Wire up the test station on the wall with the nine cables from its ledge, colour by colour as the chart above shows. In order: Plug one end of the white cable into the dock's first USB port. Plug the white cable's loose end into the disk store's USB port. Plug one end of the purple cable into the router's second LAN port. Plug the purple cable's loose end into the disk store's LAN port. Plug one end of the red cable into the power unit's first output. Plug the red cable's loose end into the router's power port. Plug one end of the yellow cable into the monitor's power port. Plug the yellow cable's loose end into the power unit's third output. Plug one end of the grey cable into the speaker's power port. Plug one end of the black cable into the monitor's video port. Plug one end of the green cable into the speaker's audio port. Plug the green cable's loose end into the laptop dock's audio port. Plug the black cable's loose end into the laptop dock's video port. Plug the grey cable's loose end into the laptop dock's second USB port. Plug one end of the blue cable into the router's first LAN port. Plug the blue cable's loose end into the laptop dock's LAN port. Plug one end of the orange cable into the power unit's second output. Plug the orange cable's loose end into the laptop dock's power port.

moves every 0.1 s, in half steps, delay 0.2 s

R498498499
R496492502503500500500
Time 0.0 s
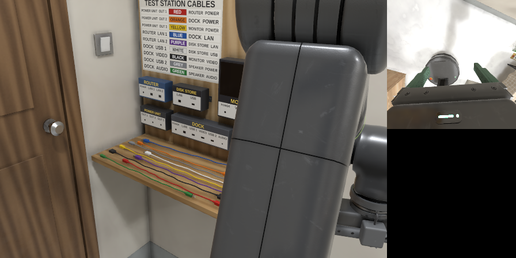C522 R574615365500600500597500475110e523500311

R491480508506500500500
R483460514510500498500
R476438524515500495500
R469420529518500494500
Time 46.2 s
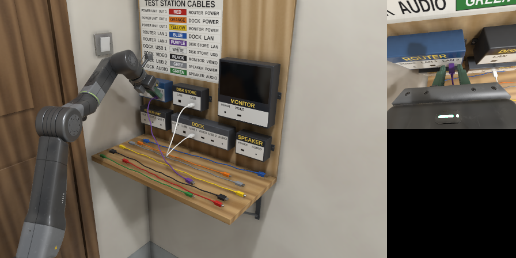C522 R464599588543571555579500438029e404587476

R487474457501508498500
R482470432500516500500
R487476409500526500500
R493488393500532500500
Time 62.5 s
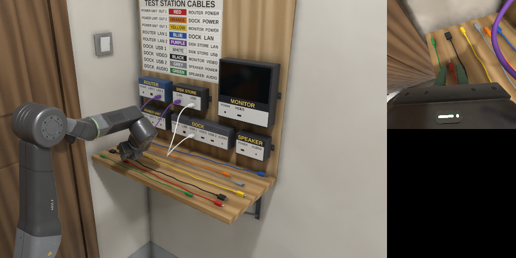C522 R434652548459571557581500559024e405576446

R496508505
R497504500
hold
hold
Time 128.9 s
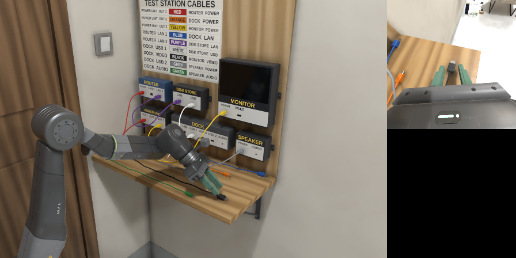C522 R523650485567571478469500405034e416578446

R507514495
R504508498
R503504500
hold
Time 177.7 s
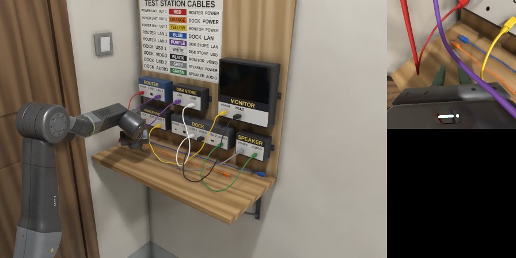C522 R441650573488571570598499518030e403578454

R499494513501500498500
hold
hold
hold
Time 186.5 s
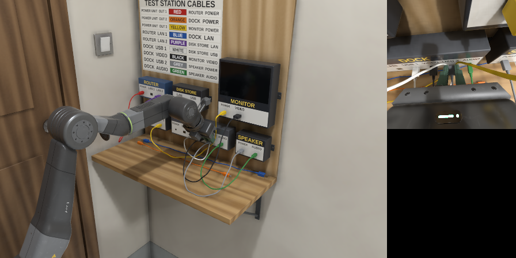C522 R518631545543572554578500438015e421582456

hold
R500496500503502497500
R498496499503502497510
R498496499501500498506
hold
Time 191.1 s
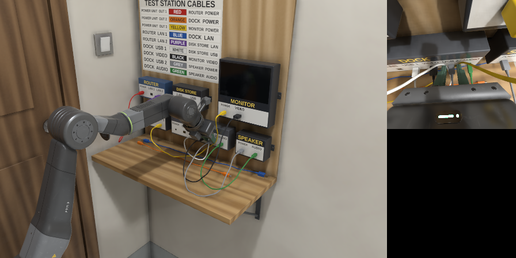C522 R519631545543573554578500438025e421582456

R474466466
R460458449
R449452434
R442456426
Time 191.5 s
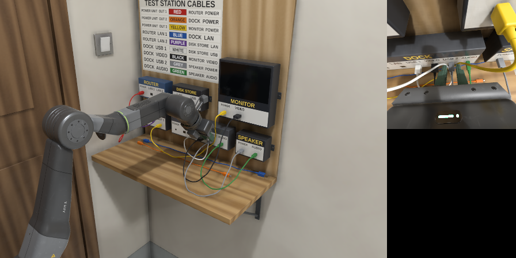C522 R515626540544571554578499438022e415578449

R436466421
R436478418
R435488417502498501500
R435498417502498501478
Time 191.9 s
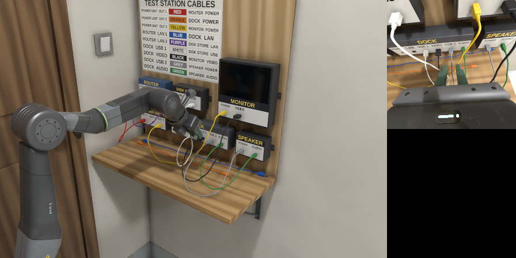C522 R502618525544571555578499438022e401573433

R432506425500498500500
R431512442
R427520477500498500500
R426530509500498500500
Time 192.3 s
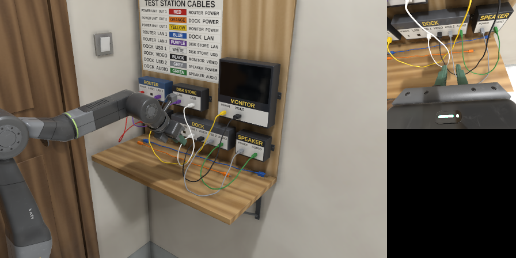C522 R487618508544570556579500439021e387573417

R422538538500498500500
R422540554500498500500
R422542559500496500500
R422542562
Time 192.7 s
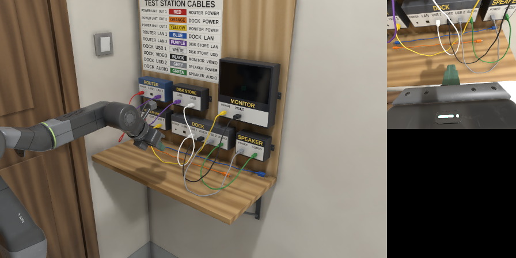C522 R471625512543570557580500440000e384573410

R421542561502498501500
R421542561502496501500
R421540561
R422542562503498500500
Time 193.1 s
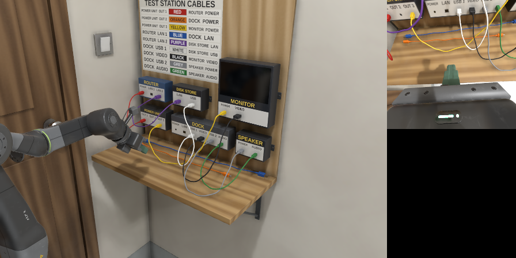C522 R456633523543570557580500441000e387573411

R428544565503498500500
R438546568500496500500
R457544577500496500500
R477538584503496500500
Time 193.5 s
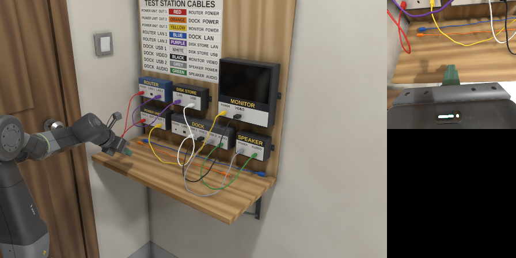C522 R440642537542569559581500442000e391573419

R505526589
R530514590
R549504587500498500500
R554498581
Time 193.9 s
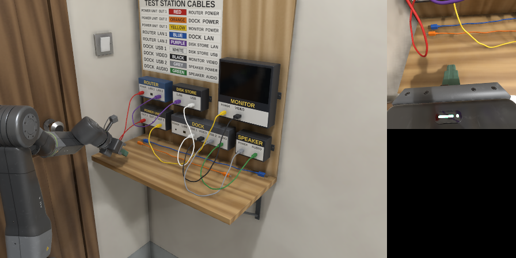C522 R434650555541569560583500444000e392574438

R552494569503498500500
R544494557
R529494536
R517494520
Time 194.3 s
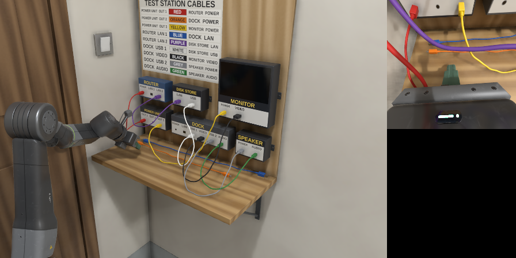C522 R445650573540569561583500445000e396578455

R508494507
hold
hold
hold
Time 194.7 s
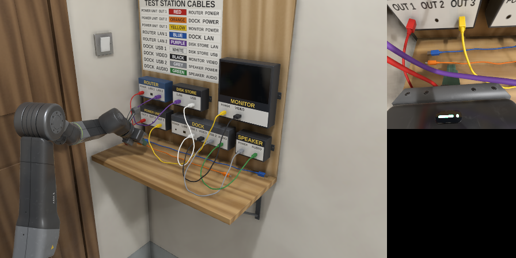C522 R449650578540568561584500445000e398580461

hold
hold
hold
R501496498
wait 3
R506504505
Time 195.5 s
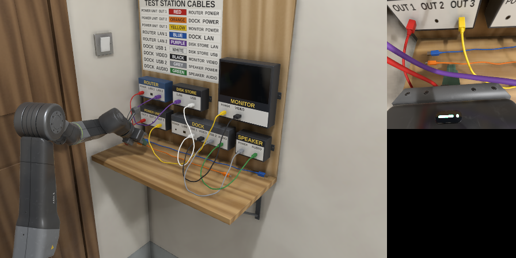C522 R450649578540568561584500445000e398580461

R511508515499500502500
R517512526
R519512530497500500500
R520510528
R519504524
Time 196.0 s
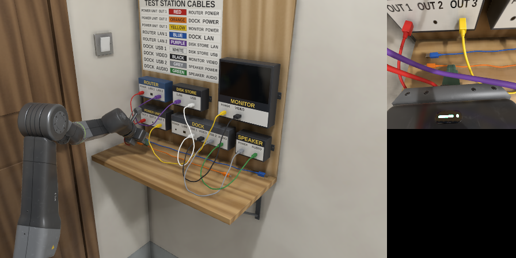C522 R452651582540569561584500445000e399581464

R514506517
R508508509
R500506500
R492504488
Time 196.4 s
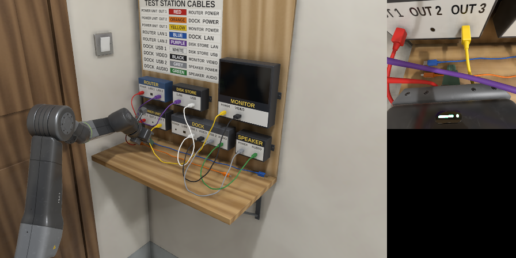C522 R456653587540570560583500445000e401584471

R484502473
R478500462
R471498454
R467500447
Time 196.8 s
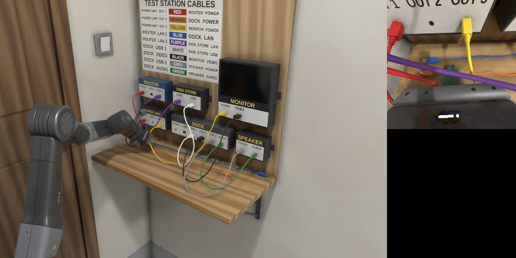C522 R454655584540569560583500445000e400583467

R462500443
R462498443
R463498442
R464498444
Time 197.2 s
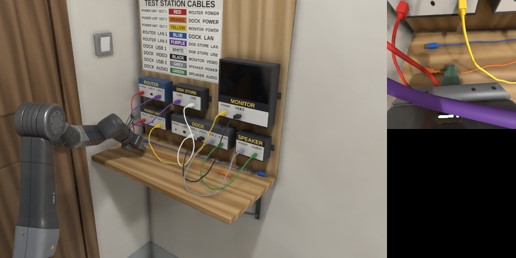C522 R446655573540569560583500445000e396578457

R464498447
R468496454
R483488477
R500478506
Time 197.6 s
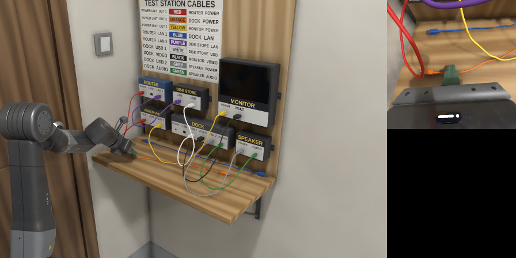C522 R439655563540569560583500445000e394576448

R516478533
R529482552500504500500
R538490563500506500500
R542494568501508498500
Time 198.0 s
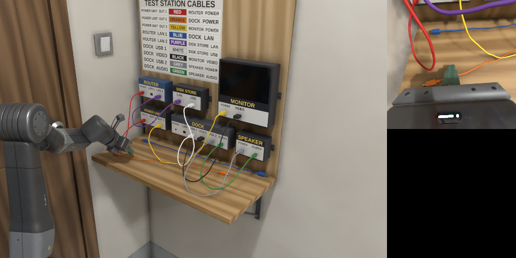C522 R439651565540569560583500445000e394576450

R543496572501508498500
R542496571503508500500
R534496556503506500500
R522496538
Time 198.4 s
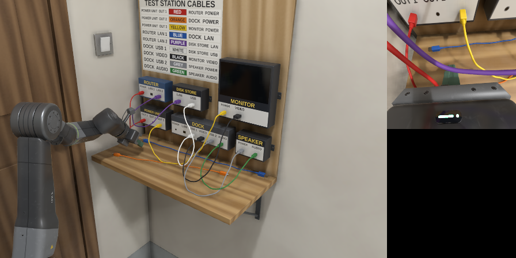C522 R447650578543569558580499441000e397580461

R511496518501502498500
R505496504
hold
hold
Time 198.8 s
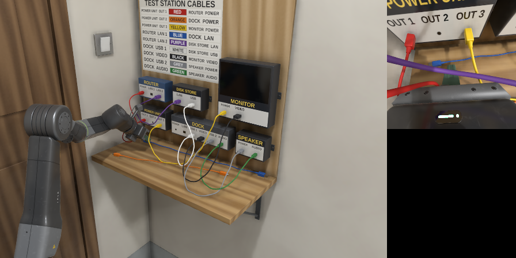C522 R453650587545569557578500438000e399584470

hold
R506502505
R512506513
R520512523
R523510528
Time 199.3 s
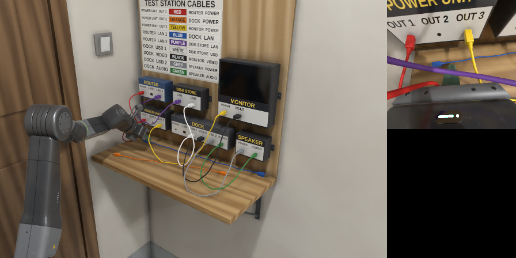C522 R453650588545568557578500438000e399584471

R523508528
R519504524
R514504517
R511506512
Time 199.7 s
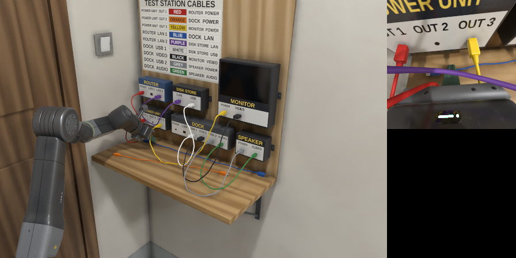C522 R458652594545569557578500438000e402588477

R503508503
R495508490500498500500
R486506477
R478504468
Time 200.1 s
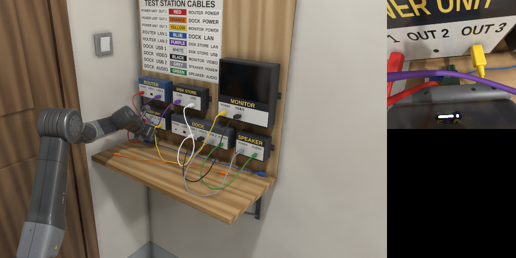C522 R460654596546568557578500437000e403590480

R473500461
R472498459
R472498459
R473498461
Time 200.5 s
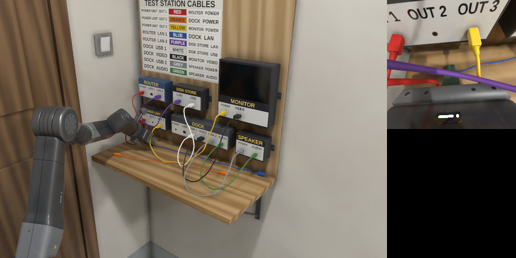C522 R455655589546568558579500438000e400585473

R476494463
R480492472500500500528
R488482484500498500500
R495472496500494500500
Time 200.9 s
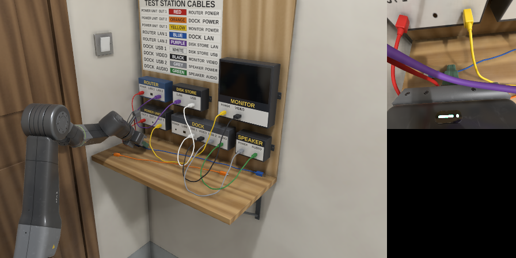C522 R449654582545568558579500438000e398582466

R499474502500484500500
R497486503499474502500
R495492503499466502500
R492494503500462500500
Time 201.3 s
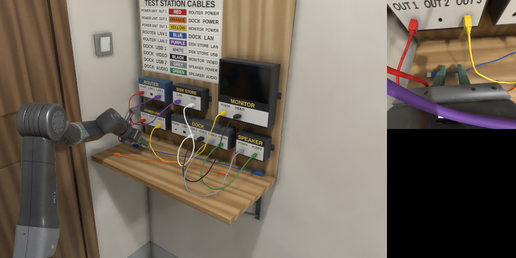C522 R448650581542568560582500443028e397581464

R492496501498462499500
R490498502497462500500
R490498502497462500500
R489498501499460502500
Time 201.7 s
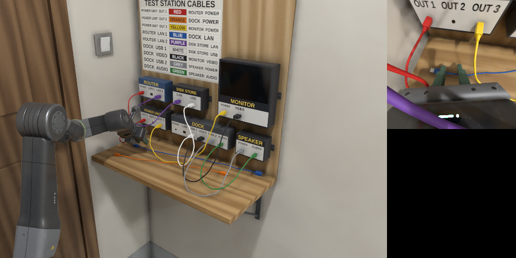C522 R446649582525569568594499467028e399580461

R490498499500460500500
R490496499498462499500
R490496499498462499500
R490496499499460502500
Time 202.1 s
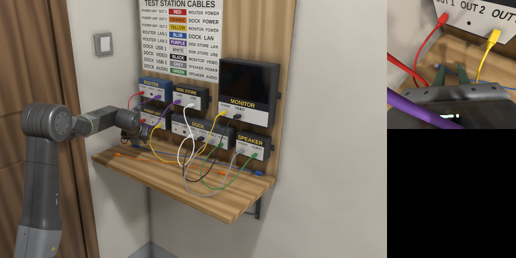C522 R444649583504569572600499495028e402580461

R490496499499460502500
R490498496500462500500
R491498495500462500500
R491498495497462500500
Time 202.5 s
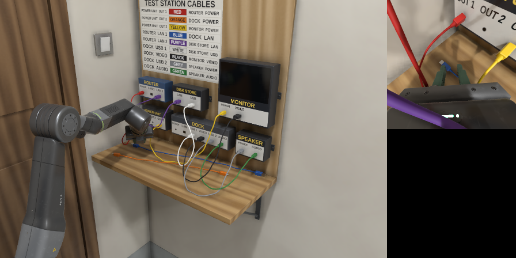C522 R442649583483570569597499524028e407582464

R493496496497468500500
R494498498500478500500
R497498497500490500500
hold
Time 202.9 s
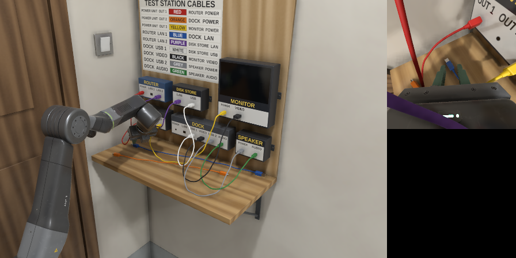C522 R440649583466571562587500549028e412585469

hold
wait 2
R496504502500496500500
R490508505502494501500
R488516508502492501500
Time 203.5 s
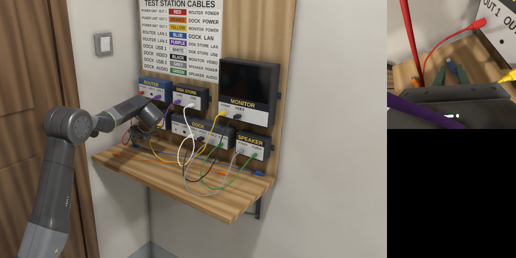C522 R440649583463571560585500553028e413586470

R488518511500492500500
R491518511
R494514510
R498510506
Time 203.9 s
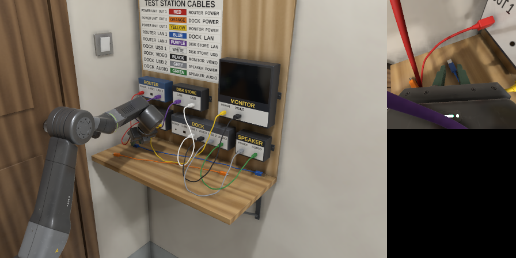C522 R438653585460571558582500557028e414588474

R497506503
hold
hold
R501498498500498500472
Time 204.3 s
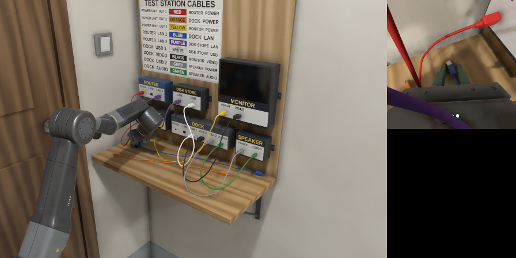C522 R437655587460571558582500557028e414589475

hold
hold
hold
hold
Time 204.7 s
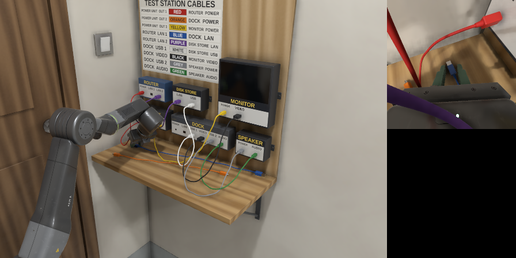C522 R437655587459571558582500558027e414589475

hold
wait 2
R498490493
R495478485
R486468467502502501500
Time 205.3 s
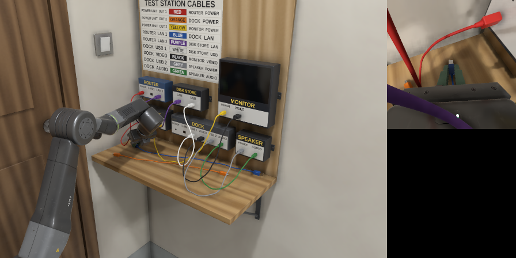C522 R437655587459571558582500558014e414589475

R475464449502506501500
R461466432500508500500
R448474420500508500500
R442478415502508501500
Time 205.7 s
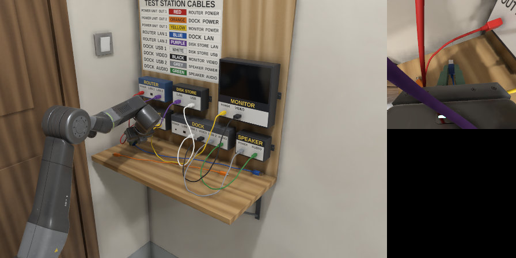C522 R433648579461570560583500555014e408582463

R443476416502508501500
R448466428500508500500
R455452445500510500500
R467430471502510501500
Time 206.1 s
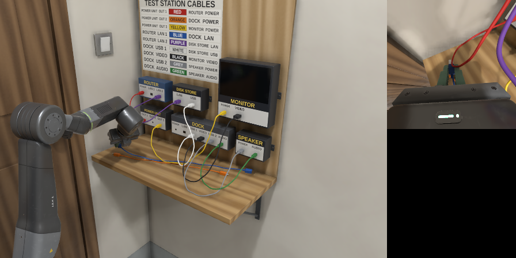C522 R422644563464569563586500550014e401576447

R475410492502508501500
R482400506502508501500
R484396512502510501500
R484394512502510501500
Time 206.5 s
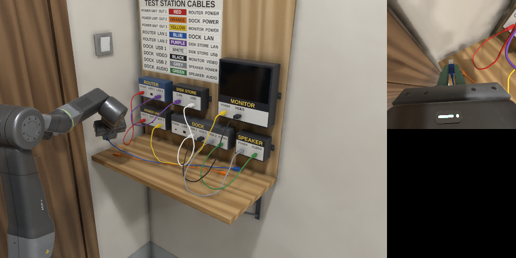C522 R414630556468569565590500544014e394573434

R484394512502510501500
R484394512502508501500
R483394514502508501500
R484394512504510501500
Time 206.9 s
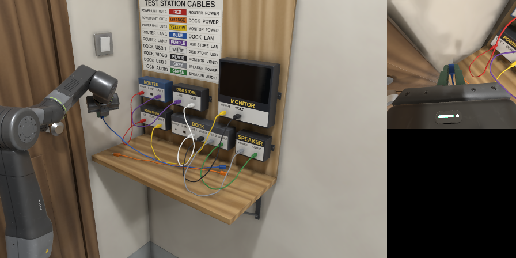C522 R411604559473568568593500536014e393573432

R484394512504510501500
R484394512502510501500
R487402515502510501500
R500424516503514500500
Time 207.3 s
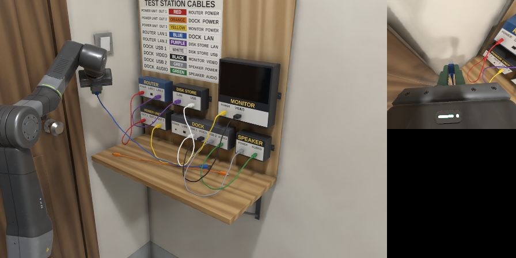C522 R408584562477567571595500530014e393573436

R512454516502520501500
R531496519500526500500
R545530521500532500500
R555552522499536502500
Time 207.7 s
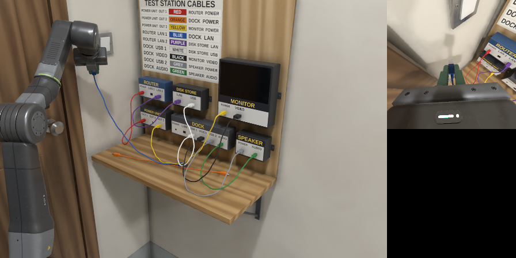C522 R408567566487566574599501517014e393575445

R560558520499538502500
R561560521498536499500
R561560521498536499500
R560560520497538500500
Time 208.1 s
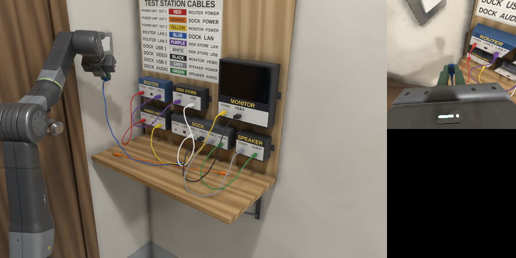C522 R420579571506567574600501491014e393575445

R560560520497538500500
R560556523498536499500
R559550527498536499500
R556538536497536500500
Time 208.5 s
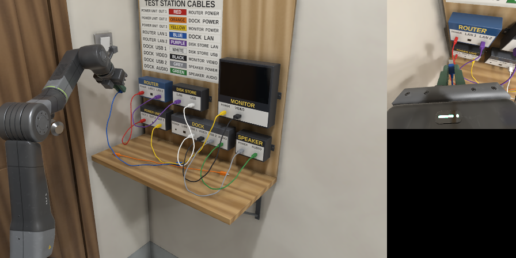C522 R433592575526569568593501464014e394576451

R556524546498532499500
R550510549500524500500
R542500547500516500500
R528498532
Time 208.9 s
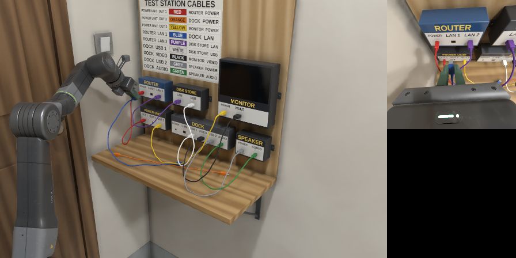C522 R444599583540570559583500444014e396580462

R515498519
R507496504
hold
hold
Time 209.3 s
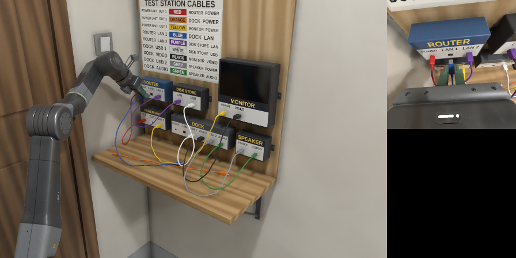C522 R450599591544570556579500438014e398586474

hold
R500496500
R503496503
R506496505
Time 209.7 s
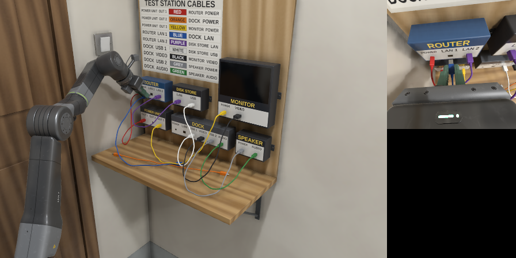C522 R451600591544570556579500438014e398586474

R508496507
R508496507
R508498507500502500500
R506496505
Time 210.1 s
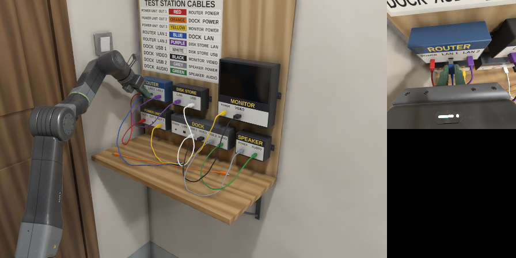C522 R452599593544570556579500438014e399587476

R506498508500500500500
R508496507
R509496508
R509496508
